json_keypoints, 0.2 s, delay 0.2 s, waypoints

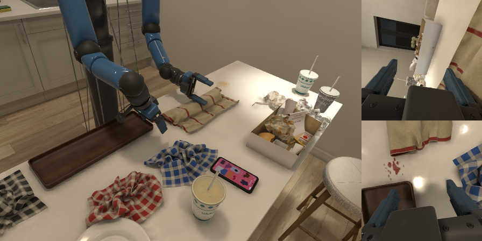R 541 -178 989, 1 42 -91, 100 -1 0, 94. L 572 103 1021, 99 13 -10, -10 -2 -99, 93. Base. Camera 1043 -650 1560, -49 61 -63, 73 67 9
{"right": {"points": [540.8, -228.9, 1097.4, 484.4, -177.7, 988.6, 598.4, -178.6, 988.8]}, "left": {"points": [453.8, 87.5, 1033.8, 566.4, 101.6, 965.2, 577.9, 104.1, 1077.6]}, "base": [0.0, 0.0, 0.000]}

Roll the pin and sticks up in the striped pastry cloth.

{"right": {"points": [541.4, -228.7, 1097.1, 484.9, -177.5, 988.3, 598.9, -178.4, 988.5]}, "left": {"points": [458.4, 88.1, 1031.9, 570.8, 102.6, 962.5, 582.7, 104.6, 1075.8]}, "base": [0.0, 0.2, 0.000]}
